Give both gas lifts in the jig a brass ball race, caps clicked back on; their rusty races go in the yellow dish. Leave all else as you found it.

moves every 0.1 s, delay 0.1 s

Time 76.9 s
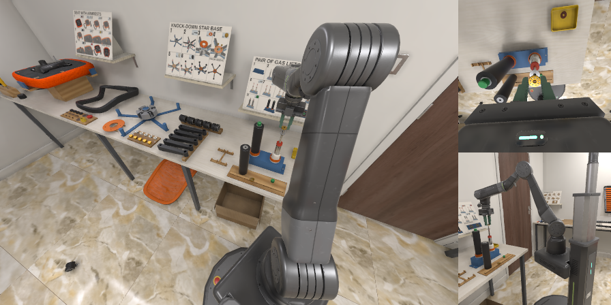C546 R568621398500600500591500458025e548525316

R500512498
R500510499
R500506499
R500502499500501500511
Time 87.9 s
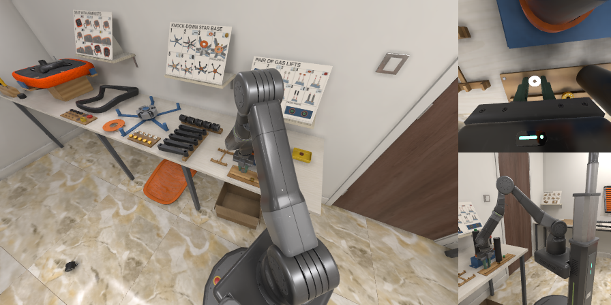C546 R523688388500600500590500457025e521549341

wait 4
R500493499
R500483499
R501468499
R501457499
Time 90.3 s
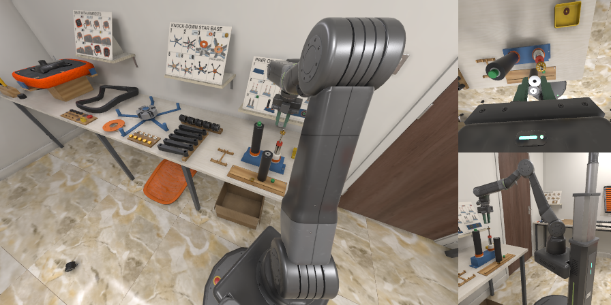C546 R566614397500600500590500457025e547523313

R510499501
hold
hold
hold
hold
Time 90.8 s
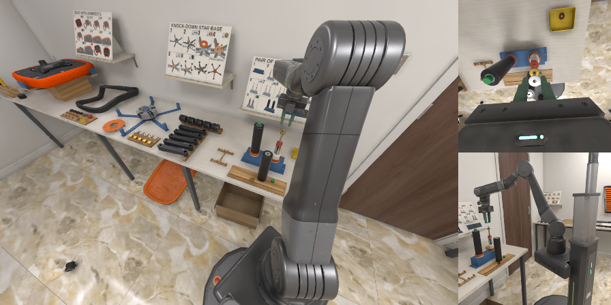C546 R568614398500600500590500457025e548524313

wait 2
R500505499
R500511499
R500514499
R500513498
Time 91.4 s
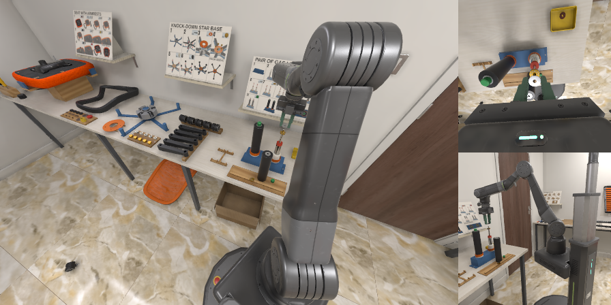C546 R568618398500600500590500457025e548525315

R500512498
R500511499
R500510499
R500509499
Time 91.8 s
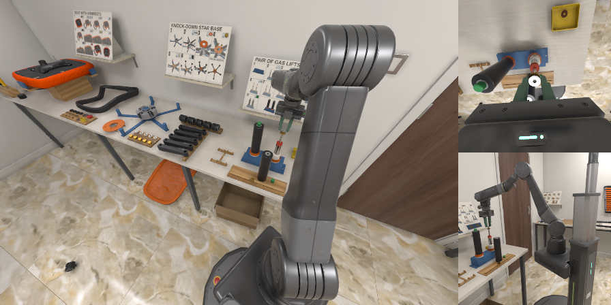C546 R568624398500600500590500457025e548526317

R500505499
R500502498500500500511
hold
hold
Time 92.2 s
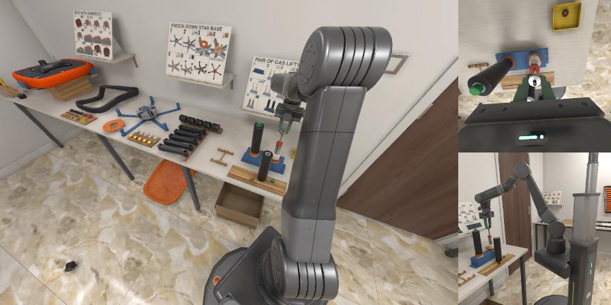C546 R568625398500600500590500457025e548526317

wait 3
R500499499
hold
hold
R499492498
R498485496501500500536
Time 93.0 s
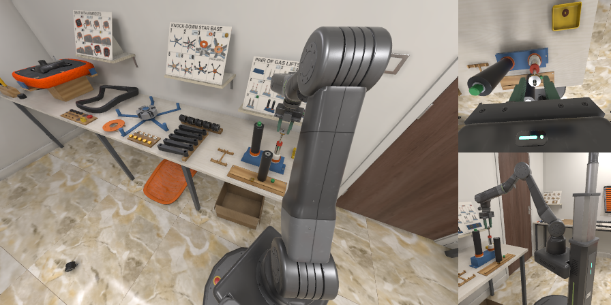C546 R568625398500600500590500457036e548526317

R492482490
R485484482500500500500
R476491471
R469500463
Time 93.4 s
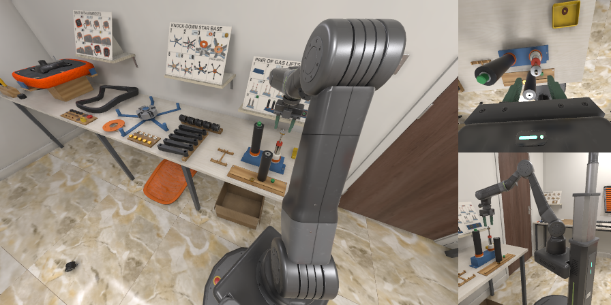C546 R563619393500600500590500457072e545521308

R468511462
R473520467
R481530476
R488535485
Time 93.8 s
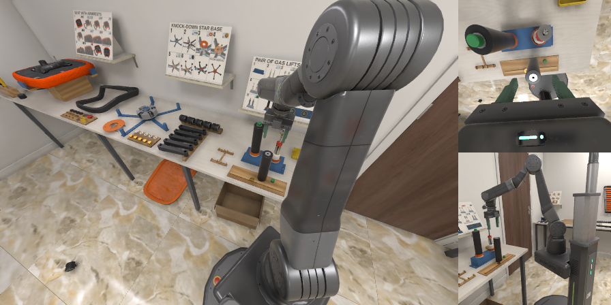C546 R551625378500600500590500457072e541518300

R495530493
R499519497
R500509498
R500502499
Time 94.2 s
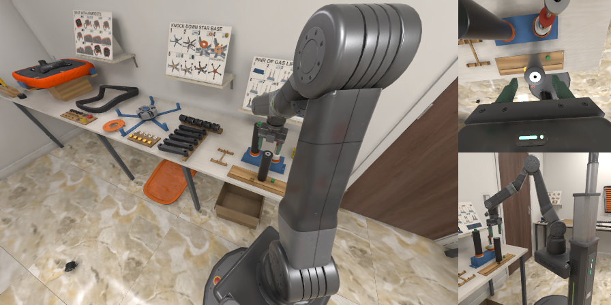C546 R548637375500600500590500457072e540519304

hold
hold
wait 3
R501503499
R501509499
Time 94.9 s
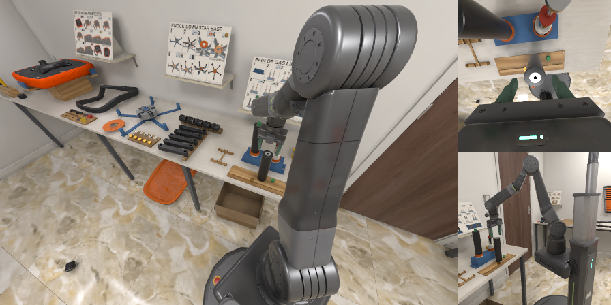C546 R548637376500600500590500457072e540520305

R501517499
R501522500
R500521500
R500517499
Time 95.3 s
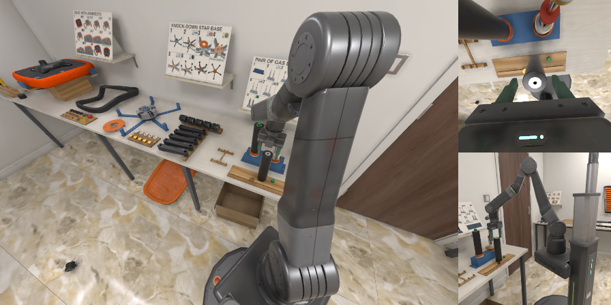C546 R549645376500600500590500457072e540522310

R500512499
R501508499500500500468
R501505499
hold
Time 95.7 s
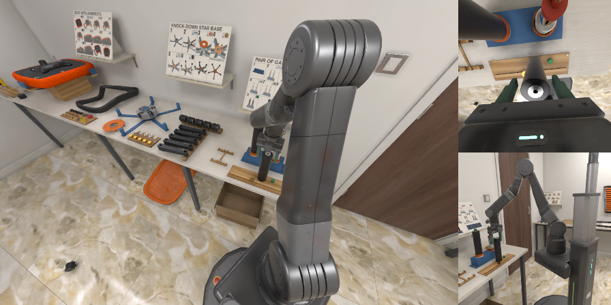C546 R549650376500600500590500457072e539524313

hold
hold
hold
hold
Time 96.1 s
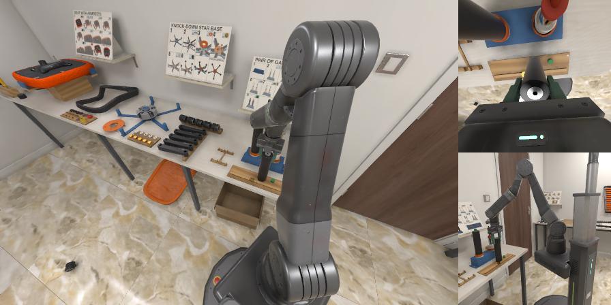C546 R549650376500600500590500457051e539524313

hold
R500492499
R500483499
R500467499
R500453499
R500444499
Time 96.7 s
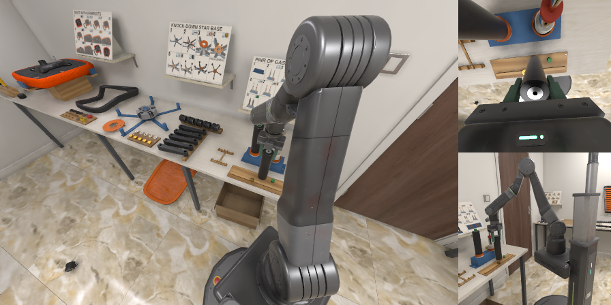C546 R549641375500600499590500457051e540520305

R500443499
R500443499
R500443500
R501443500
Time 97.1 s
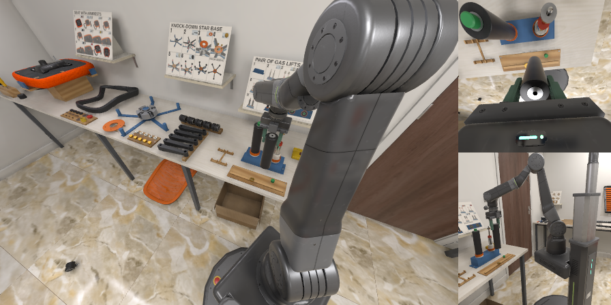C546 R549616375500600499590500457051e542515292

R501443499
R501443500
R502444501
R506447505
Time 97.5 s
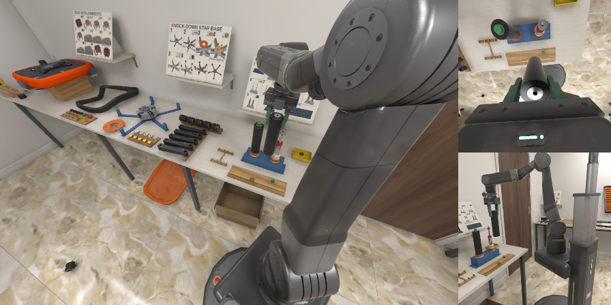C546 R549592376500600499590500457051e543514285

R509452509
R514467515
R518482520
R525493527
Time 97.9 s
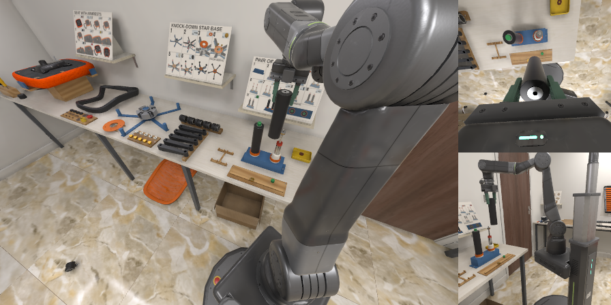C546 R554574382500600500590500457051e544515291

R529497531
R527500529
R521504522501500500500
R515515514
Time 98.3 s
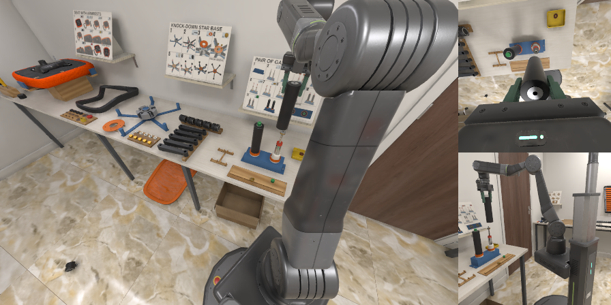C546 R565575394500600500590500457051e546519304

R510528509
R505542504
R501550500
R500552498
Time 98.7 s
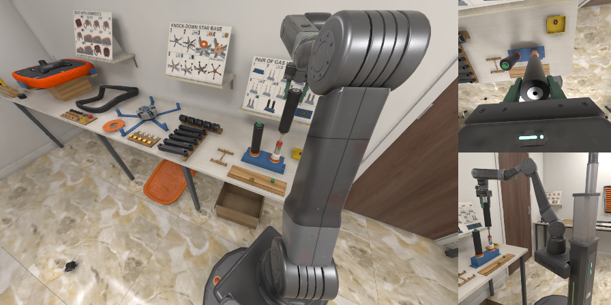C546 R569593398500600501590500457051e547521308

R499552498
R499550498
R499545498
R500532498
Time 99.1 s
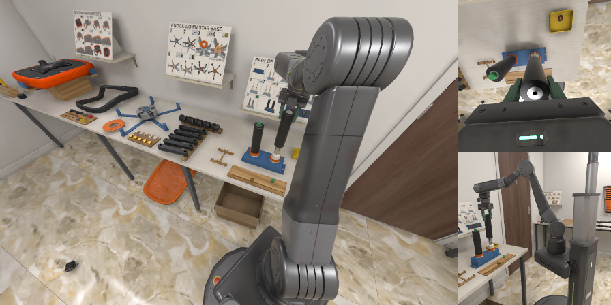C546 R568614398500600500590500457051e548524314

R500518498
R500507498
hold
hold
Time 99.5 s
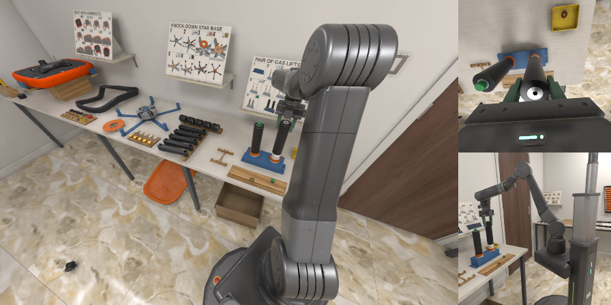C546 R568622398500600500590500457051e548525316

hold
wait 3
R500500499
R501504499
R501506499
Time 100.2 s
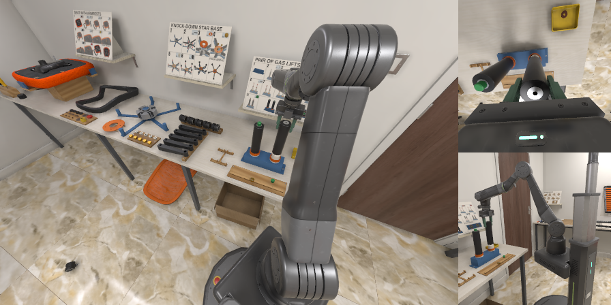C546 R568623398500600500590500457051e548525316

R500505499
hold
R500501498
hold
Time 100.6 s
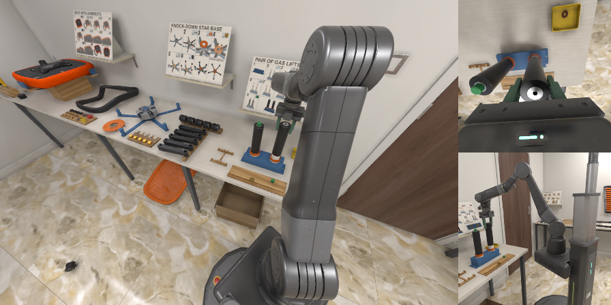C546 R569624398500600500590500457051e548526317

hold
R500498498
R500495498
hold
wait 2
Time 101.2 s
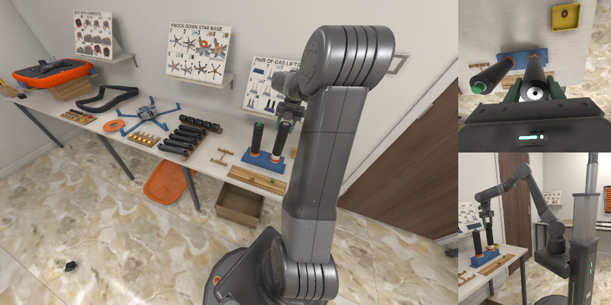C546 R569624398500600500590500457051e548526316

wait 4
R499500499
R499503499
hold
R500499498
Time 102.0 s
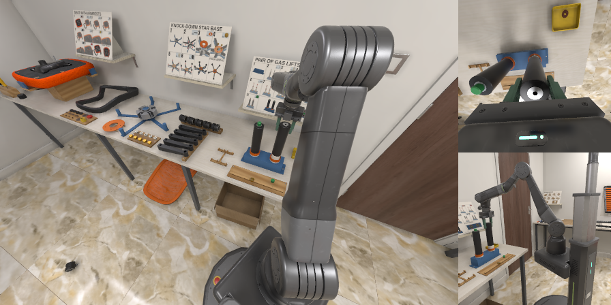C546 R568625398500600500590500457051e548526317

hold
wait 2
R500502499
R500506499
R500509499
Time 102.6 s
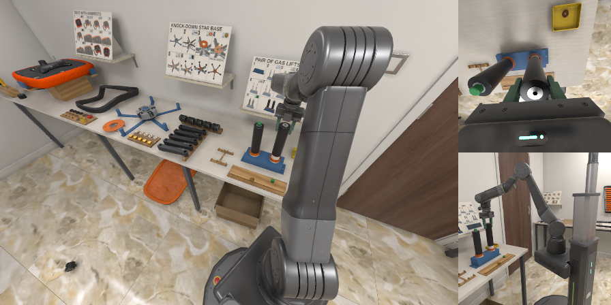C546 R569627398500600500590500457051e548526318

R500510498
R500508498
R500505499
R500502498
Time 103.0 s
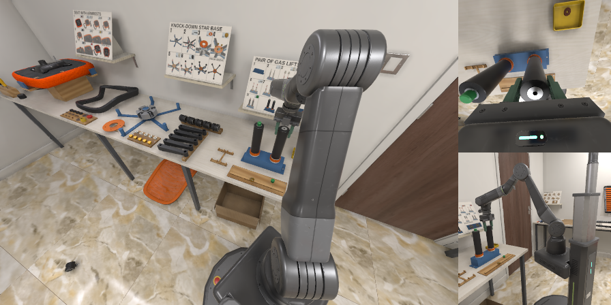C546 R569631398500600500590500457051e548527320

R500499498
hold
hold
hold
R500502499
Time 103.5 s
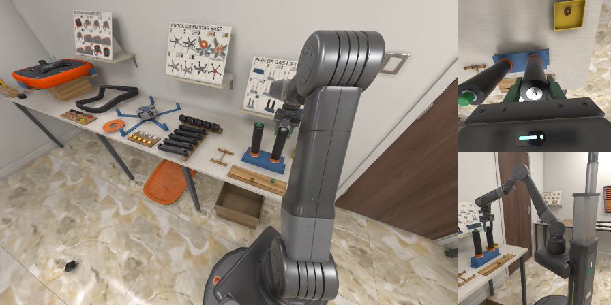C546 R569632398500600500590500457051e548527320

R500506499
R500504498
R500502498500500500513
hold
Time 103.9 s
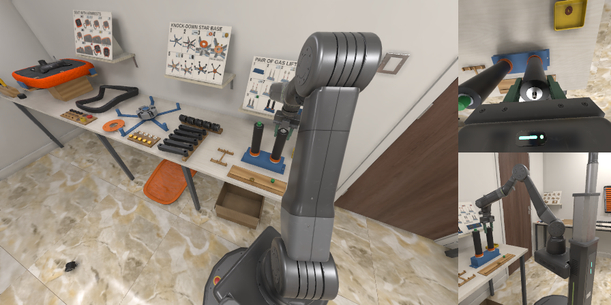C546 R569634398500600500590500457051e548528321

hold
hold
hold
hold
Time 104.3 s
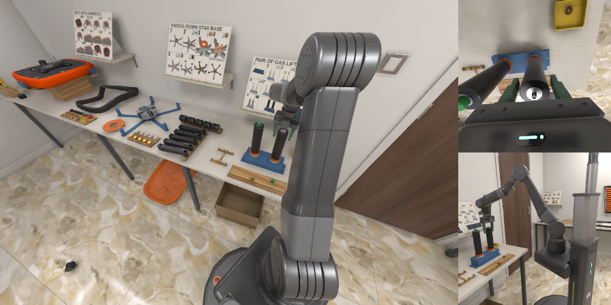C546 R569635398500600500590500457064e548528321

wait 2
R500492499
R500483498
R500470497
R499462496500500500476
R498466490
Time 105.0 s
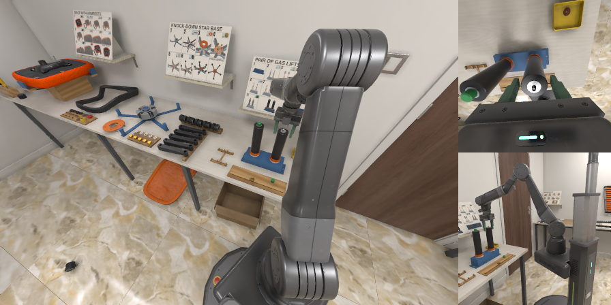C546 R569625398500600500590500457064e548525316

R496477482
R494488470
R492496461
R491505458
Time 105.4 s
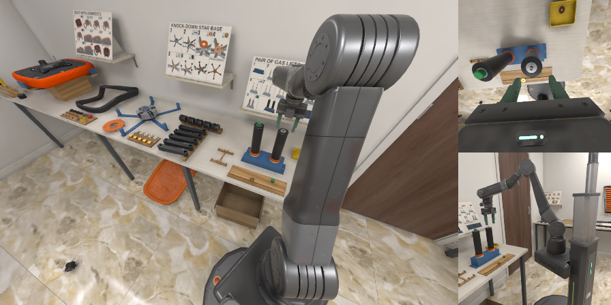C546 R566617386500600500590500457040e547519304

R492514461
R493529468
R495541475
R497549483
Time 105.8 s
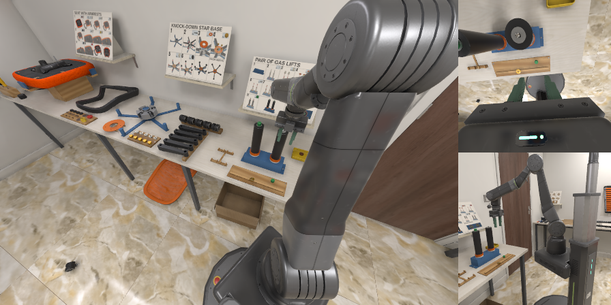C546 R563629372500600500590500457040e546517298

R498552489
R499554494
R500554498
R500555499
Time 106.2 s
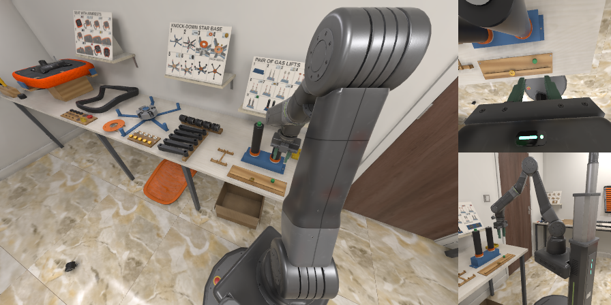C546 R562650369500600500590500457040e546523312

R500554499
R500551499
R500546499
R500533499
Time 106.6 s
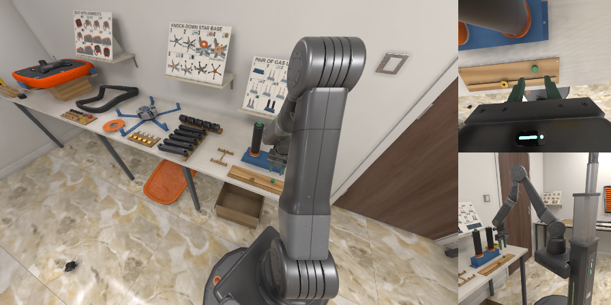C546 R562673369500600500590500457040e546535330

R501520499
R501509499
R500502499
hold
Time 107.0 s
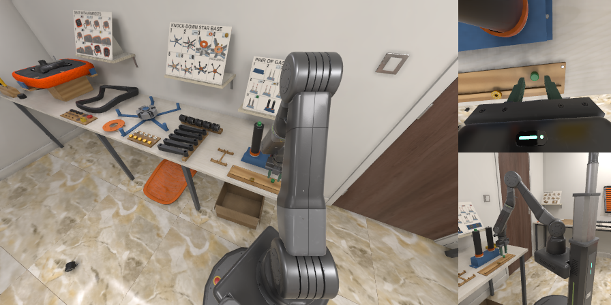C546 R562682369500600500590500457040e546538335

hold
hold
R500503499
R500506499
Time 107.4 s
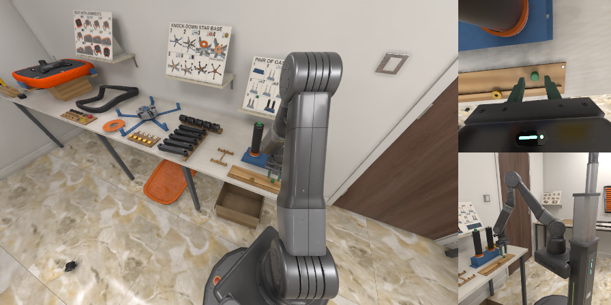C546 R562682369500600500590500457040e546539335

R501509500
R501510500
R500509499
R500507499500500500468
